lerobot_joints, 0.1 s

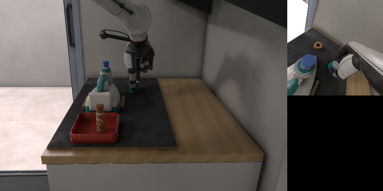R joints 14 52 66 28 50 -87, 825 -77 848, 0 0 -100, 83 55 0, 31, tips 21 42 176, 34 93 178, 8 95 177, -14 58 83, -30 58 75. Torso joints 492. Base. Camera 84 -648 1157, 76 54 -36, 58 -81 1
{"j1.pos": 14.3, "j2.pos": 52.3, "j3.pos": 65.7, "j4.pos": 27.9, "j5.pos": 50.1, "j6.pos": -87.1, "grip.pos": 22, "thumb_x.pos": 21.5, "thumb_y.pos": 41.9, "thumb_z.pos": 176.0, "index_x.pos": 33.7, "index_y.pos": 92.5, "index_z.pos": 177.6, "middle_x.pos": 8.0, "middle_y.pos": 95.0, "middle_z.pos": 177.4, "ring_x.pos": -13.7, "ring_y.pos": 58.0, "ring_z.pos": 82.5, "little_x.pos": -30.4, "little_y.pos": 57.7, "little_z.pos": 74.6, "t1.pos": 492.5, "forward.pos": 0.0, "left.pos": 0.0, "turn_left.pos": 0.0}

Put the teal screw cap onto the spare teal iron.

{"j1.pos": 14.3, "j2.pos": 50.7, "j3.pos": 65.4, "j4.pos": 26.2, "j5.pos": 51.8, "j6.pos": -85.9, "grip.pos": 11, "thumb_x.pos": 24.4, "thumb_y.pos": 67.9, "thumb_z.pos": 167.5, "index_x.pos": 31.5, "index_y.pos": 78.9, "index_z.pos": 173.6, "middle_x.pos": 8.0, "middle_y.pos": 80.5, "middle_z.pos": 172.3, "ring_x.pos": -14.8, "ring_y.pos": 59.4, "ring_z.pos": 80.2, "little_x.pos": -30.4, "little_y.pos": 58.6, "little_z.pos": 72.5, "t1.pos": 492.6, "forward.pos": 0.1, "left.pos": 0.1, "turn_left.pos": 0.0}
